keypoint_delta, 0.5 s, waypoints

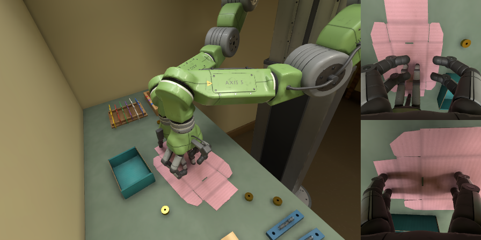R -78 478 455, -1 100 0, 62 0 -79, 126, tips 19 -74 147, 18 74 147, -18 74 146, -18 -74 147. L -29 423 347, -1 100 0, -80 0 -60, 39, tips 19 28 130, 18 -27 131, -18 -28 131, -18 27 130. Base. Camera 491, -7 59 80, 99 13 0

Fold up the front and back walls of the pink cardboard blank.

R504516501503496502488505513t501507502i500483505m500495503r500503501 L462524470515503508507497504t500499501i500500500m500501500r500500500 B500500500
